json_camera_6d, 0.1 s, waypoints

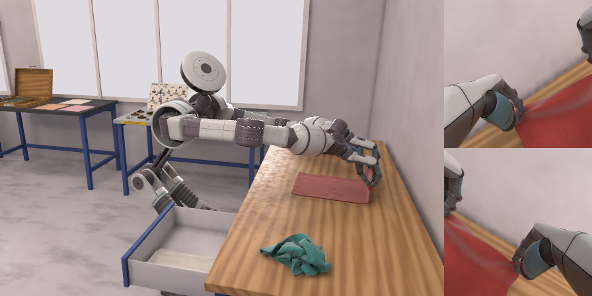R 690 159 1703, 30 93 20, 90 -20 -39, 0, tips 19 46 153, 29 66 155, 5 65 154. L 772 88 1915, 30 93 20, -90 21 39, 0, tips 22 -53 151, 34 -65 153, 6 -68 153. Base. Camera 1587, 0 -95 -31
{"right": {"position": [0.690, 0.159, 1.703], "rotation": [0.320, -0.294, 0.901, 0.899, -0.204, -0.386], "gripper": 0.000, "thumb": [0.019, 0.046, 0.153], "index": [0.029, 0.066, 0.155], "middle": [0.005, 0.065, 0.154]}, "left": {"position": [0.772, 0.088, 1.915], "rotation": [-0.321, 0.297, -0.899, -0.897, 0.208, 0.389], "gripper": 0.000, "thumb": [0.022, -0.053, 0.151], "index": [0.034, -0.065, 0.153], "middle": [0.006, -0.068, 0.153]}, "base": [0.000, 0.000, 0.000]}

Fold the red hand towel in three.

{"right": {"position": [0.699, 0.171, 1.704], "rotation": [0.320, -0.291, 0.901, 0.894, -0.221, -0.389], "gripper": 0.000, "thumb": [0.026, 0.083, 0.137], "index": [0.029, 0.041, 0.144], "middle": [0.007, 0.054, 0.148]}, "left": {"position": [0.781, 0.101, 1.916], "rotation": [-0.322, 0.299, -0.898, -0.891, 0.224, 0.394], "gripper": 0.000, "thumb": [0.025, -0.080, 0.138], "index": [0.029, -0.048, 0.145], "middle": [0.006, -0.060, 0.149]}, "base": [0.000, 0.000, 0.000]}
